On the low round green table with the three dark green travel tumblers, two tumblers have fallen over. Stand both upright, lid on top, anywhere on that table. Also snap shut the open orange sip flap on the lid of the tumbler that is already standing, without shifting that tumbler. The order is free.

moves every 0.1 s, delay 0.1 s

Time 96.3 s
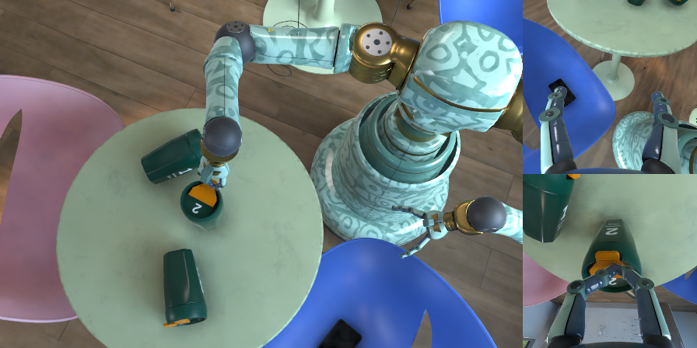C571 R472732327478596481587510451000t500503592i500505596e484711395 L569750308421561493490498599083t500550596i500451597e652763318

R499506500501500500500t500519484i500467468
Rt500513490i500474480
Rt500506496i500483490
Rt500498500i500495498
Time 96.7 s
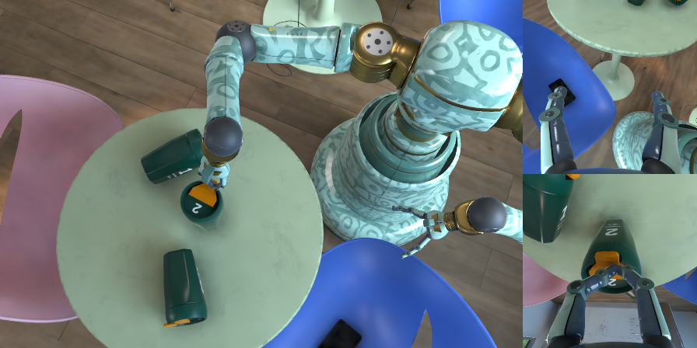C571 R472732327478596481587510451000t500502593i500504596e484711395 L569751308421561493490498599083t500550596i500451597e652763318

Rt500497501i500497500
R500504500t500500499
R500495501t500507496i500490496
R500484501500500500500t500514492i500482489
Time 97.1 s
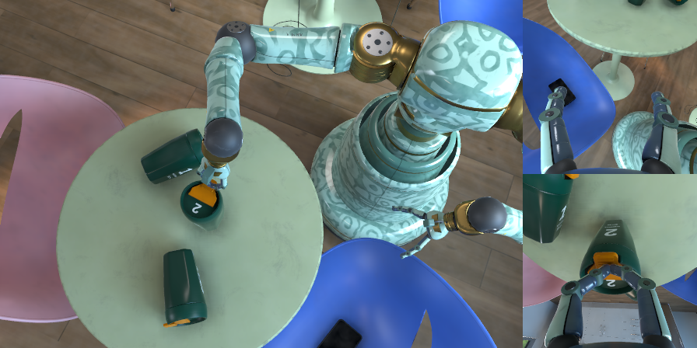C571 R472732327478596481587510452000t500496594i500503594e484712395 L569751308421561493490498599083t500550596i500451597e652763318

R501473498499499501500t500509496i500486492
R501468493500498502500t500496501i500500499 L502499501
R498476477503494504500t500484503i500512501e500490468
R496488461505490506500t500488503i500509501
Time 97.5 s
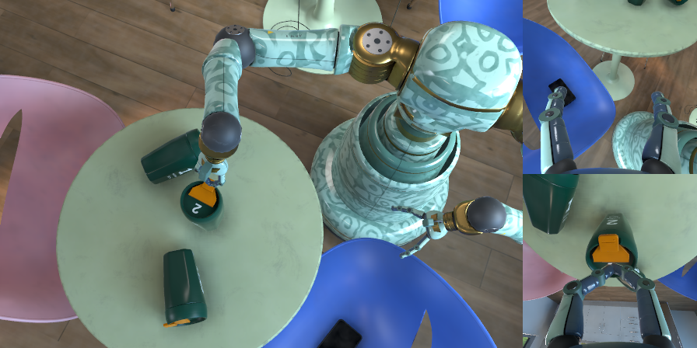C571 R472725326478596481587511452000t500499593i500504596e484710390 L569750308421561493490498599083t500550596i500451597e652763318

R496499454506488508500t500483502i500517501
R497506454506487509500t500494501i500507501
R497511456506486509500t500486500i500514500
R498514459507485509500t500496500i500505499
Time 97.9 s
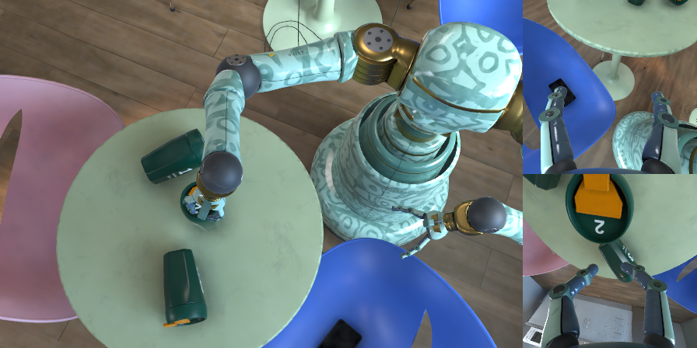C571 R470722307470594484592524470026t500481596i500518597e487707371 L569751308421561493490498599083t500550596i500451597e652763318

R499517463507485510500t500487500i500513499
R499520466506486510500t500496500i500505499
R500524470506486509500t500487500i500514500
R501526475506486509500t500495500i500505500
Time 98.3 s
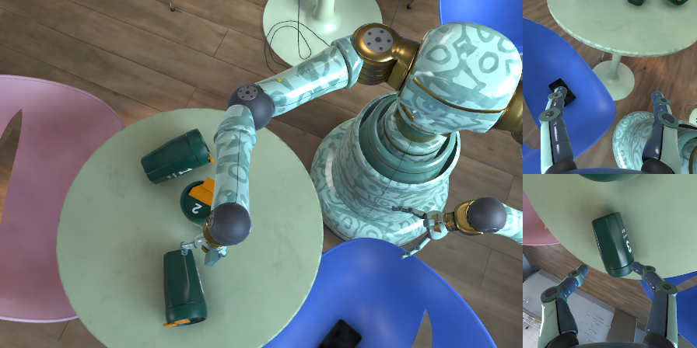C571 R469729289460590486592540494046t500471597i500528597e493707356 L569751308421561493490498599083t500550596i500451597e652763318

R501524483505489507500t500486500i500516500
R502518491503493505500t500480497i500522496
R502510497502496503500t500481496
Rt500487496
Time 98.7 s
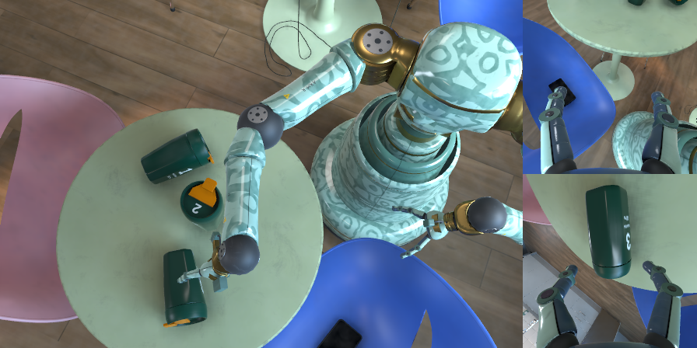C571 R469739281452587486586549512076t500456597i500543597e497711350 L569751308421561493490498599083t500550596i500451597e652763318

Rt500494497
Rt500498499i500502499
hold
hold
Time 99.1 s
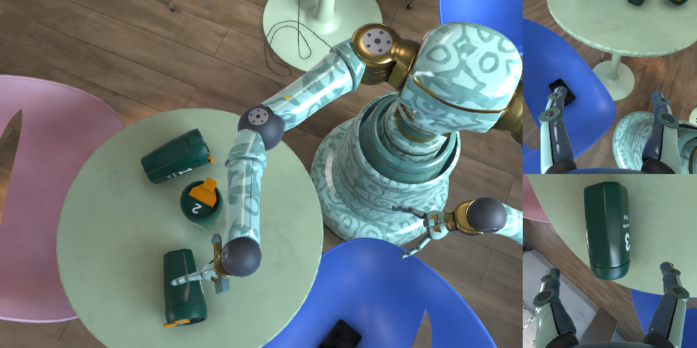C571 R469740281452586486586550514083t500443592i500555593e497712350 L569751308421561493490498599083t500550596i500451597e652763318

hold
R500499501
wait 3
R499502501
R496507500
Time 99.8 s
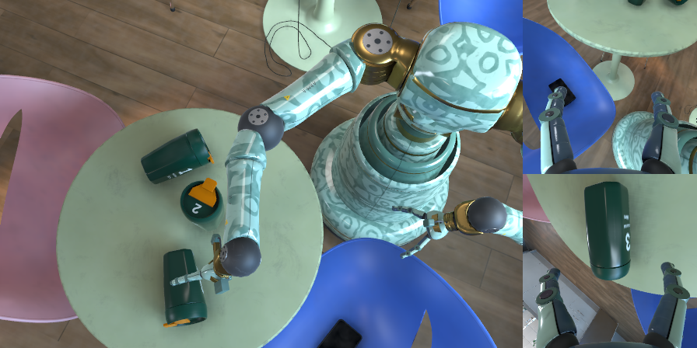C571 R469740281452586486586550514083t500444593i500556593e497712349 L569751308421561493490498599083t500550596i500451597e652763318

R492514498
R488521497
R485526497
R485528497t500506503i500495503
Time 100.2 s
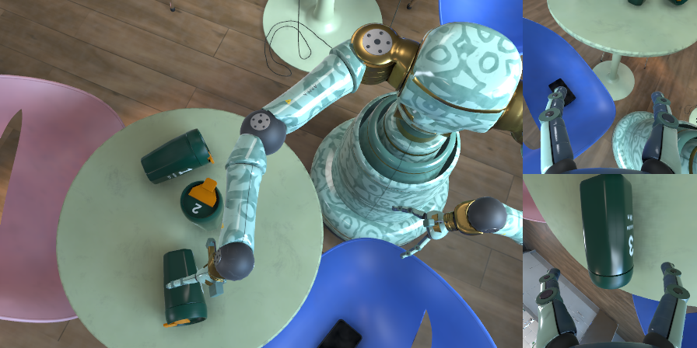C571 R466745280452587486586550514083t500444593i500556593e499714348 L569751308421561493490498599083t500550596i500451597e652763318

R486526497
R488522498i500495503
R492515499t500508503i500487504
R496509501t500501501i500499501
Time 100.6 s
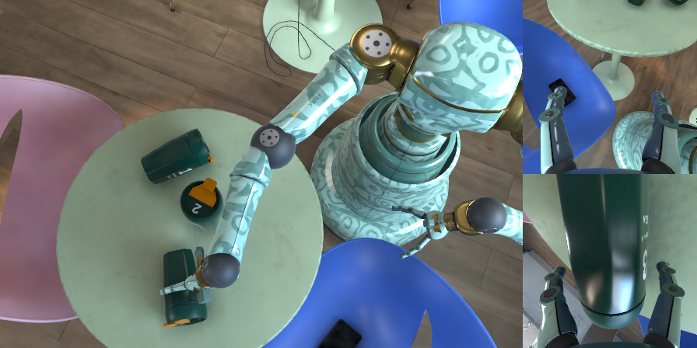C571 R458758277452587486586550514083t500449595i500552595e504719342 L569751308421561493490498599083t500550596i500451597e652763318

Rt500507503i500486504
R501500502t500497499i500504499
hold
Rt500506502i500492502
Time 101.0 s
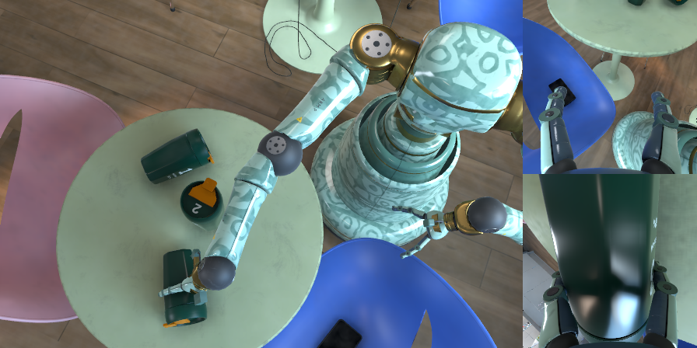C571 R457761277452587486586550514080t500453597i500545598e507719340 L569751308421561493490498599083t500550596i500451597e652763318

Rt500525504i500463501
Rt500541500i500441490
Rt500543496i500440482
Rt500542494i500441480
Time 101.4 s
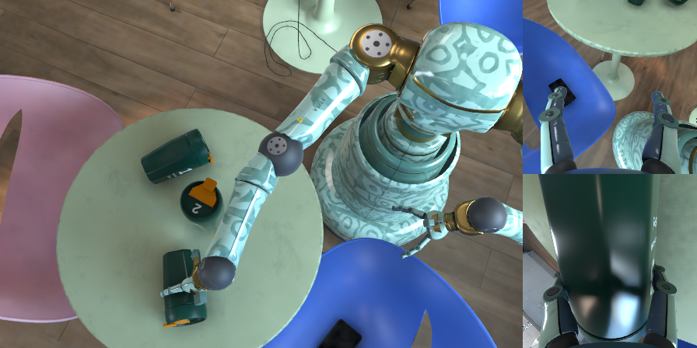C571 R457761277452586486586550514073t500457598i500541599e507719340 L569751308421561493490498599083t500550596i500451597e652763318

hold
hold
hold
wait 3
R503498503
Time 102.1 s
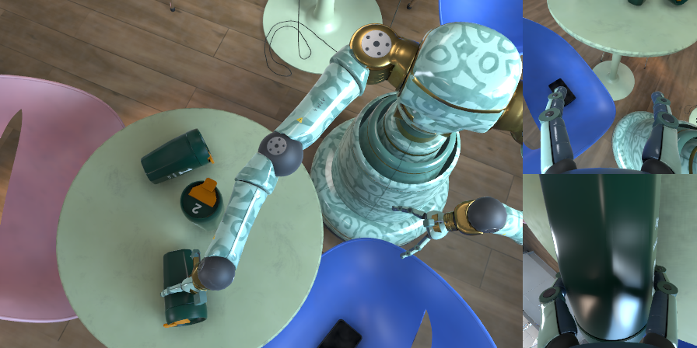C571 R457761277452586486586550514072t500458598i500542598e507719340 L569751308421561493490498599083t500550596i500451597e652763318

hold
hold
hold
R502491502
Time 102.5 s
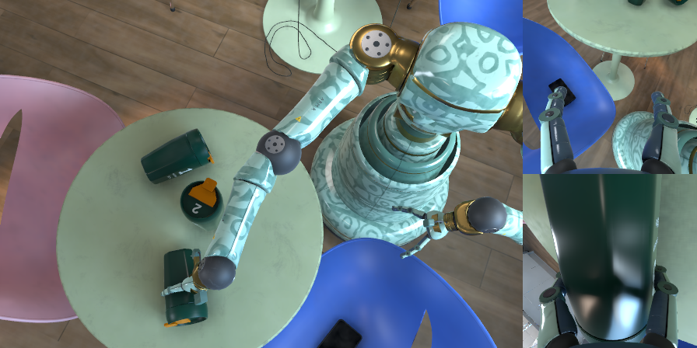C571 R457761277452586486586550514072t500459598i500542598e506719340 L569751308421561493490498599083t500550596i500451597e652763318

R502483502
R502473502
R503465500498500500500
R507466495494502501500
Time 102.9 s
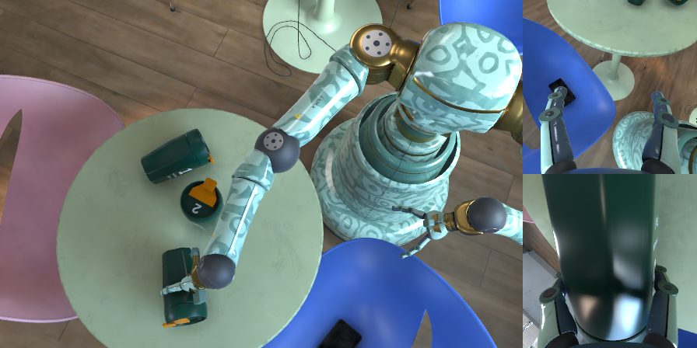C571 R457756277452586486586550514072t500459598i500542598e505717341 L569751308421561493490498599083t500550596i500451597e652763318

R510473491489504501500
R511479488485504501500e494493505
R511483487483505502500
R511487488483505502500
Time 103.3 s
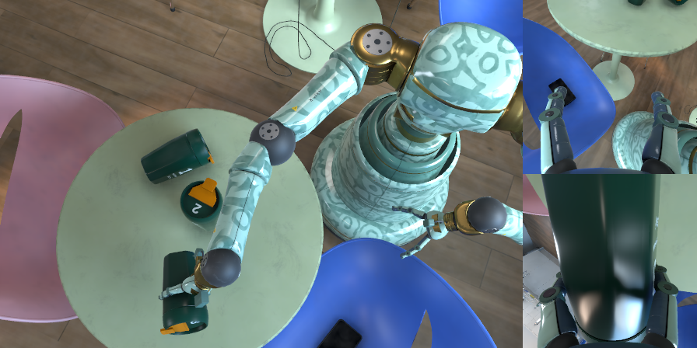C571 R460743272450583475585552502072t500459598i500542598e502712343 L569751308421561493490498599083t500550596i500451597e652763318

R510489489483505501500
R509490491482505501500
R508492493482505501500
R507494494483506501500
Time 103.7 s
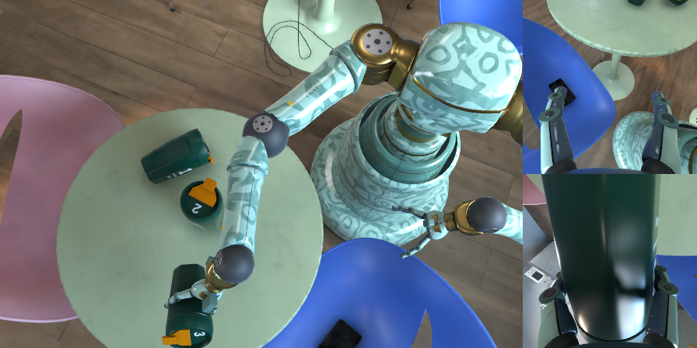C571 R464738267446573458584551482072t500459598i500542598e499713347 L569751308421561493490498599083t500550596i500451597e652763318

R506495495483506502500
R505496496483505502500
R505496496483505502500
R505497497483505501500
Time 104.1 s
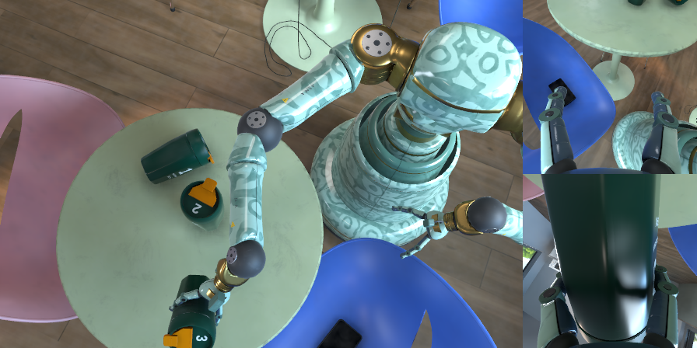C571 R467736264441560445581545462072t500459598i500542598e497716351 L569751308421561493490498599083t500550596i500451597e652763318

R505498498482505501500
R504500498482506502500
R503500499483506502500
R502501501483505501500
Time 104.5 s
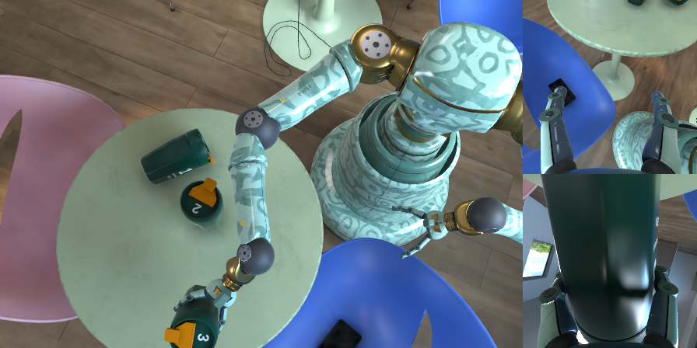C571 R468735262435543437576534445072t500459598i500542598e496721353 L569751308421561493490498599083t500550596i500451597e652763318

R501503503482505501500
R500505503482505502500
R499507504483506502500
R499509507483506501500
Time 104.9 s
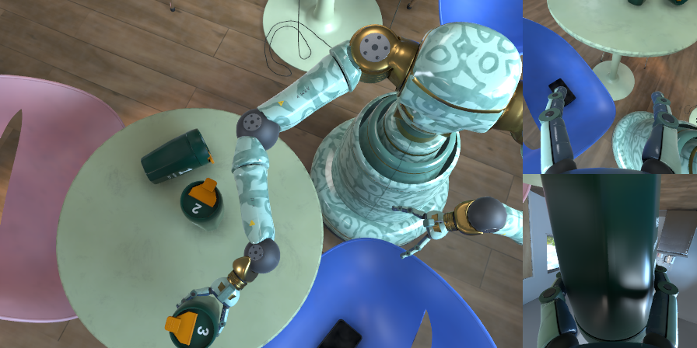C571 R468737262430524433571518432072t500459598i500542598e496727355 L569751308421561493490498599083t500550596i500451597e652763318

R498511509483505501500
R497513508487504502500
R498515505492503501500
R500513503496501500500e504505498
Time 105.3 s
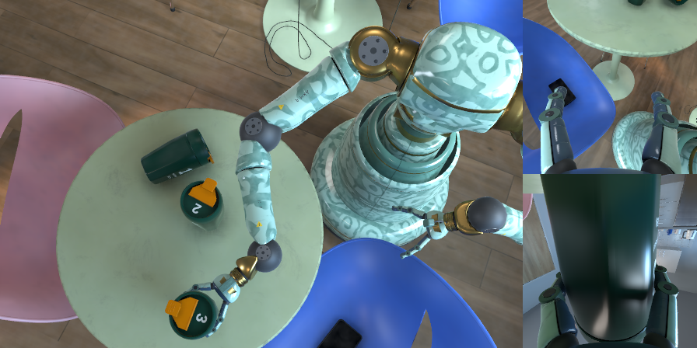C571 R467742265425508435566503425072t500459598i500542598e497734357 L569751308421561493490498599083t500550596i500451597e652763318

R500509502
hold
R501501501
hold
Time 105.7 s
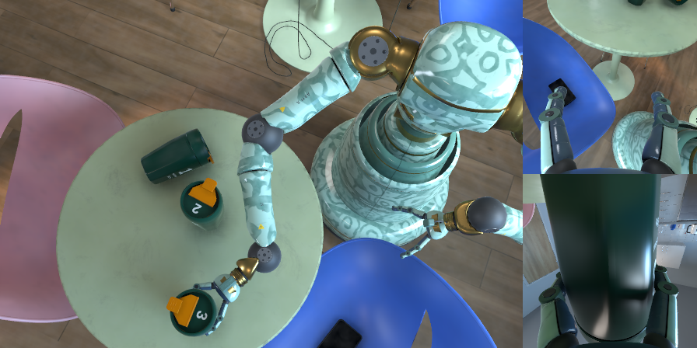C571 R466747266424505435565500424072t500459598i500542598e498736357 L569751308421561493490498599083t500550596i500451597e652763318

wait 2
Rt500539495
R500498500
hold
R500498500
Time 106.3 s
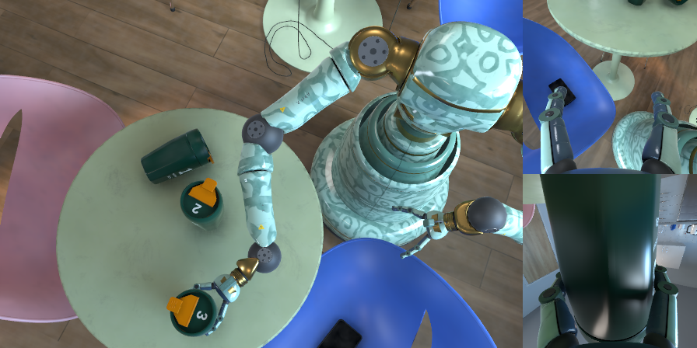C571 R466747266424505435565500424073t500459598i500542598e498736357 L569751308421561493490498599083t500550596i500451597e652763318

hold
hold
hold
R501499501
R501502501
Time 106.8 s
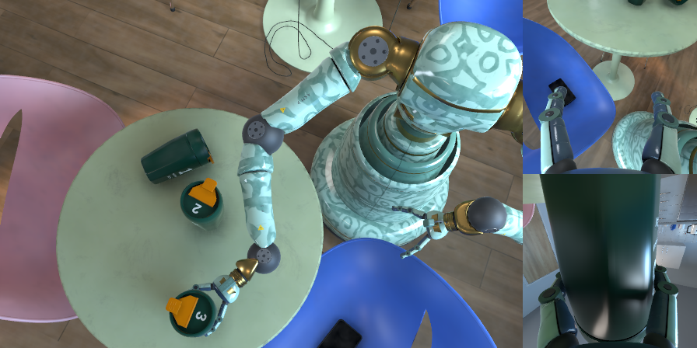C571 R466747265424505435565500424073t500458598i500542598e498736356 L569751308421561493490498599083t500550596i500451597e652763318

R501504500
R501504500
R501504501
R500504502
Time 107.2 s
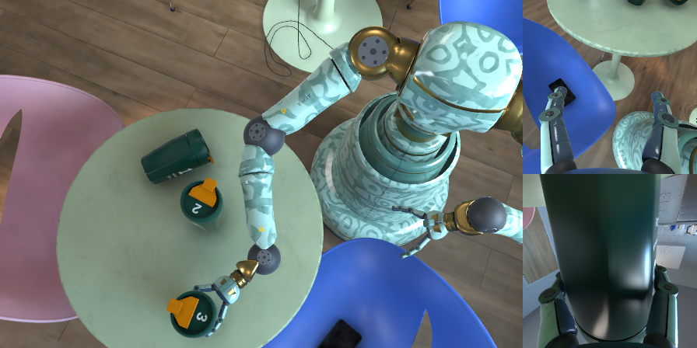C571 R466749265424505435565500424073t500458598i500542598e499737356 L569751308421561493490498599083t500550596i500451597e652763318

R500504501
R501504501
R501498501
hold
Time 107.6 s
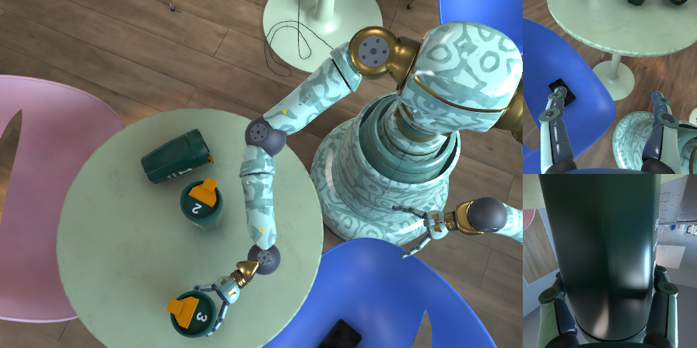C571 R466750265424505435565500424072t500459598i500542598e499737356 L569750308421561493490498599083t500550596i500451597e652763318

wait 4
R501499501t500532498i500448489
Rt500512502i500479502
Rt500499500i500501500
Rt500497500i500503500
Rt500496500i500505499
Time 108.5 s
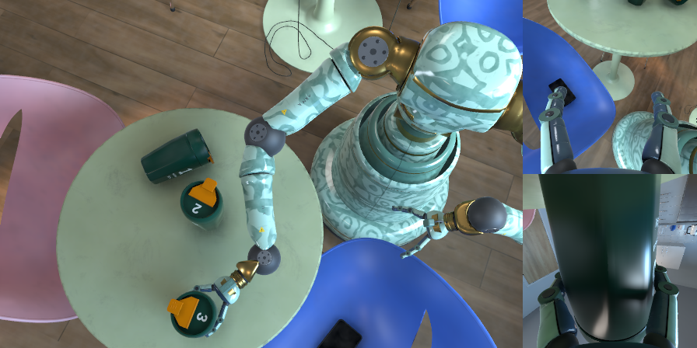C571 R466750265424505435565500424075t500457597i500543598e499737356 L569751308421561493490498599083t500550596i500451597e652763318

Rt500487495i500512494
Rt500486493i500514492
Rt500491496i500510495
Rt500498499i500503499
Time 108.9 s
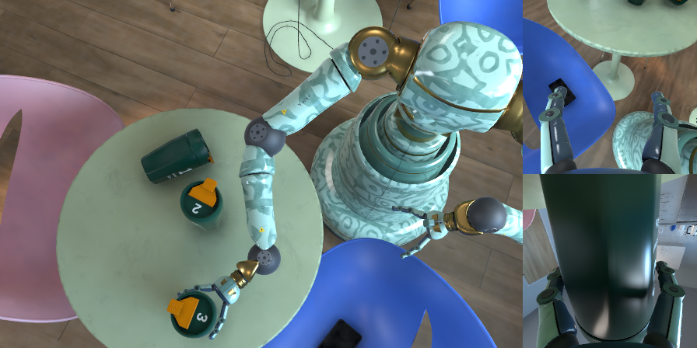C571 R466750265424506435565500424083t500446594i500553594e499737356 L569751308421561493490498599083t500550596i500451597e652763318

Ri500499501
hold
hold
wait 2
R506498506
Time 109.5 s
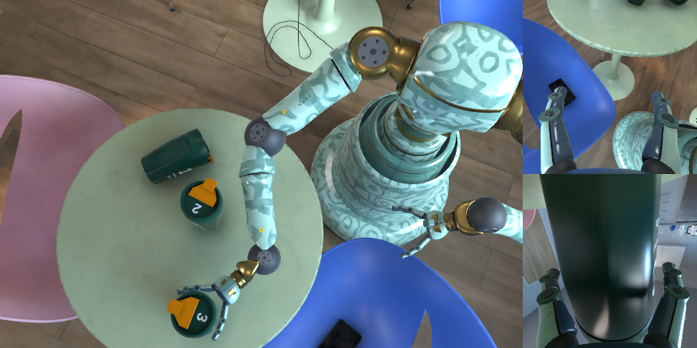C571 R466750265424506435565500424083t500443593i500557593e499737356 L569751308421561493490498599083t500550596i500451597e652763318

R513496512
R521492519
R527487524
R526475528502501496500
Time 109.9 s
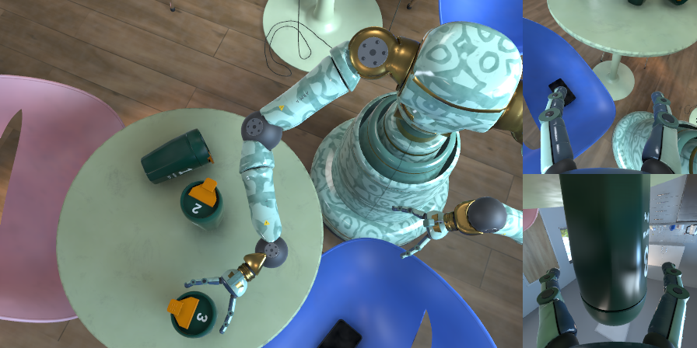C571 R471748270424506435565500424083t500443593i500557593e497738360 L569751308421561493490498599083t500550596i500451597e652763318

R519462529504501492500
R513455529505501490500e486478517
R508454530506501488500e487474515
R505454532506501486500e488473516
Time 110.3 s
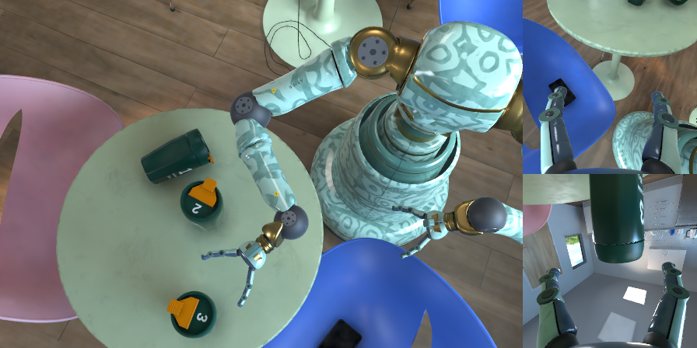C571 R480734282424516437564497423083t500443593i500557593e491732369 L569751308421561493490498599083t500550596i500451597e652763318

R503457534507501484500
R500463536508501483500
R498469537508500483500
R495476536508501483500
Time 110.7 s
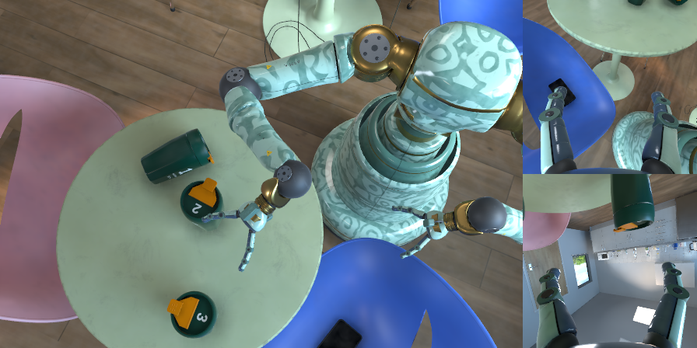C571 R481718295429537440562493422083t500443593i500557593e486721376 L569751308421561493490498599083t500550596i500451597e652763318

R492483536508501483500
R491488536508501483500
R490492536508501483500
R489495535508501483500
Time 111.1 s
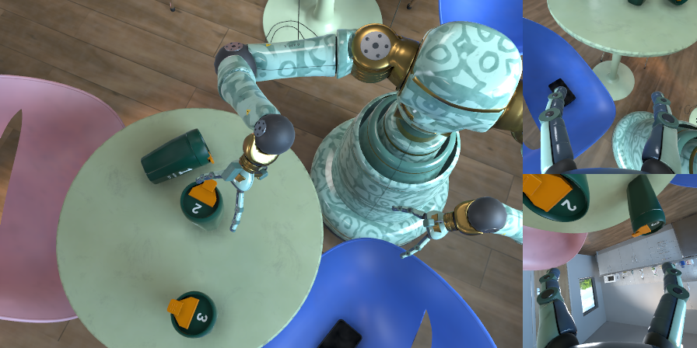C571 R477709313442563448558487419083t500443593i500557593e484714386 L569751308421561493490498599083t500550596i500451597e652763318

R488498535508501483500
R486502535508501483500
R484507535508501483500
R482514535508501483500
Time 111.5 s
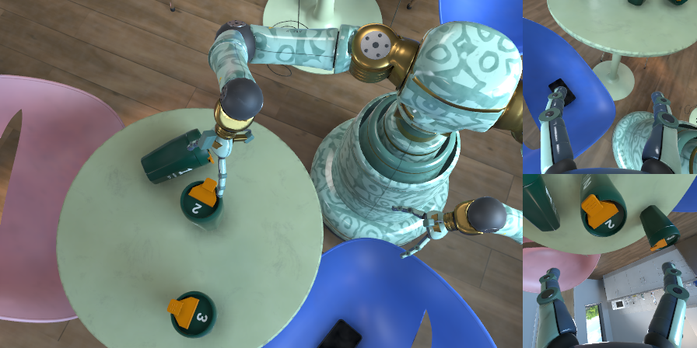C571 R471709328461582458553483417083t500443593i500557593e484711397 L569751308421561493490498599083t500550596i500451597e652763318

R480520534508501483500
R478527533508501484500
R476533531508501485500
R476537529507501486500
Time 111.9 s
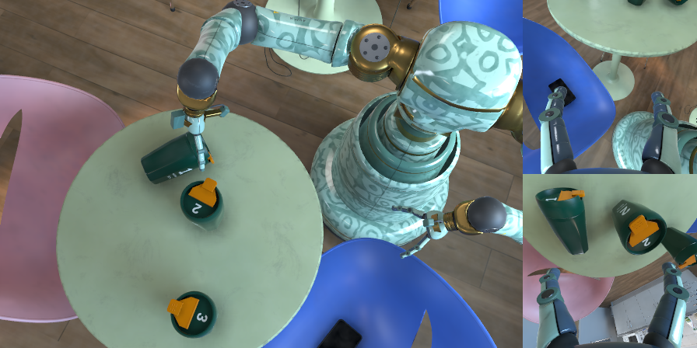C571 R463716341480593468547481414083t500443593i500557593e486710408 L569751308421561493490498599083t500550596i500451597e652763318

R477538526506501487500
R480535521505501489500
R484529516504501492500
R492516509
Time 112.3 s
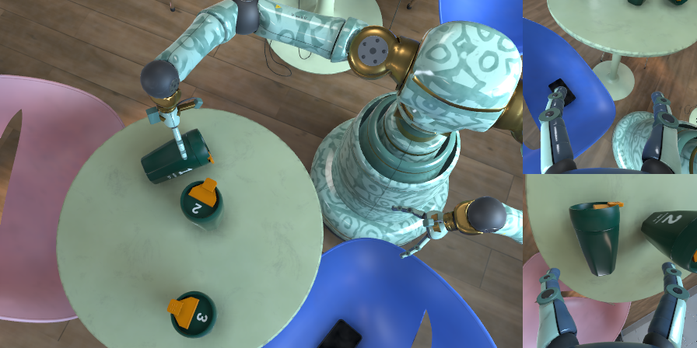C571 R451735354501598480542481411083t500443593i500557593e488709412 L569751308421561493490498599083t500550596i500451597e652763318

R498504503
hold
hold
R502499500
hold
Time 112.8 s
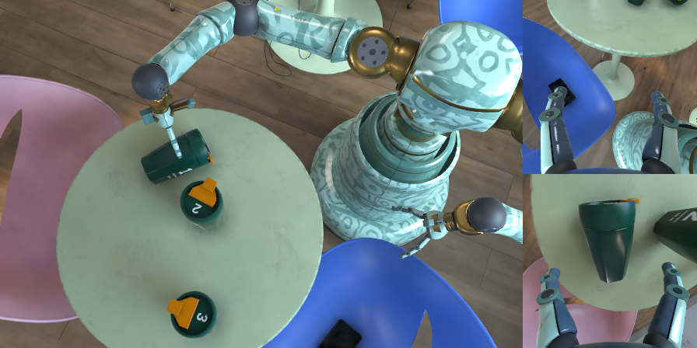C571 R449739356505598481541481411083t500443593i500557593e488710411 L569751308421561493490498599083t500550596i500451597e652763318

R502501500501500500500
R502505499502500501500
R502512497504500502500
R503520494506499503500
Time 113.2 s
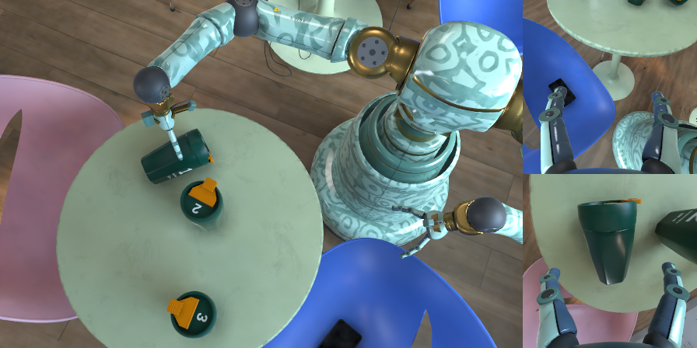C571 R449740356504598483541483410083t500443593i500557593e487710411 L569751308421561493490498599083t500550596i500451597e652763318

R503527492507499503500
R502531493505499503500
R501530495503499502500t500504502i500494503
R501527497t500517506i500474507
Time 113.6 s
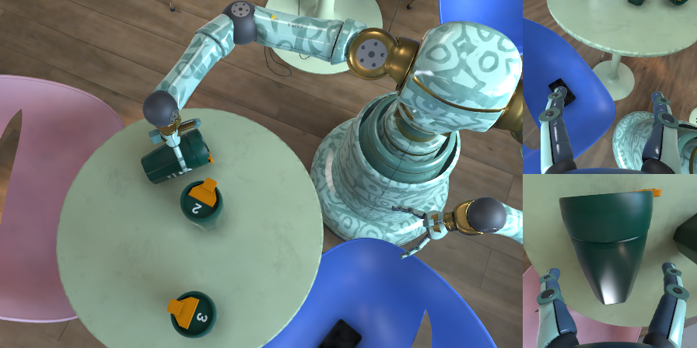C571 R450754353500600492543493410083t500444593i500556593e487713408 L569751308421561493490498599083t500550596i500451597e652763318

R501521499t500505502i500492503
R502514500t500520505i500469505
R502507500t500495499i500509498
R501502500
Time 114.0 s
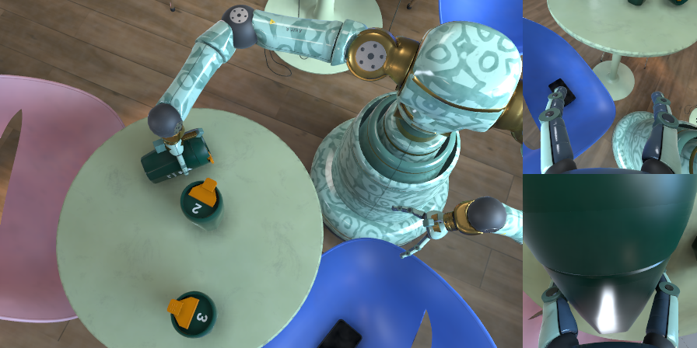C571 R450762352499600493543494410074t500456597i500541599e486715407 L569751308421561493490498599083t500550596i500451597e652763318

Rt500503501i500495501
Rt500525503i500463500
Rt500541499i500441488
Rt500544495i500441480
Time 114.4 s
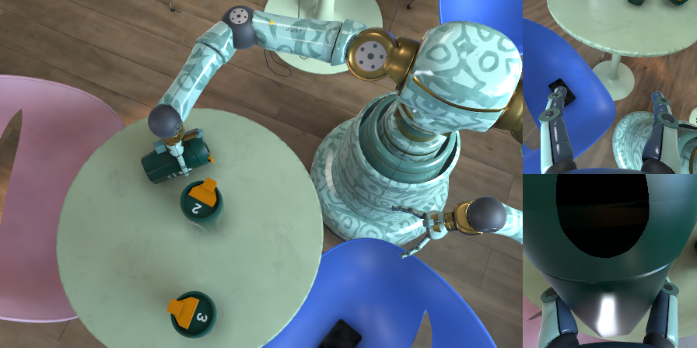C571 R450762352499600493543494410072t500457598i500540598e486715407 L569751308421561493490498599083t500550596i500451597e652763318

Ri500443480
hold
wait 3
R502492501
R502484501
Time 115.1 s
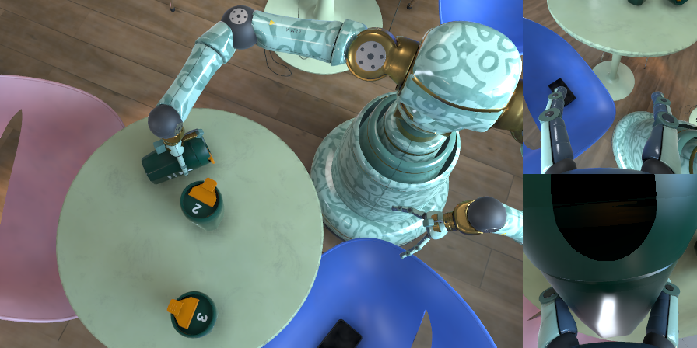C571 R450762352499600493543494410069t500460598i500540598e486715407 L569751308421561493490498599083t500550596i500451597e652763318

R501473502499501500500
R501465503499502499500
R500466504497505497500
R498472506494508494500
